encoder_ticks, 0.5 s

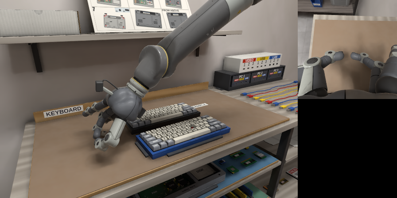R joints 57 51 61 119 -20 17 24, 619 97 60, 35 56 -75, 88 -48 6, 17, tips 0 -22 158, 30 124 157, 0 19 160, -30 125 157. Torso joints 686. Base. Camera 203 349 352, 61 -71 -35, -76 -65 -2
2695,2630,2748,3401,1817,2245,2317,17,0,-22,158,30,124,157,0,19,160,-30,125,157,686,0,0,2048

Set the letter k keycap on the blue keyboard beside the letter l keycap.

2508,2577,2645,3214,1568,2550,2080,17,0,-22,158,30,125,157,0,19,161,-30,124,157,686,0,0,2048
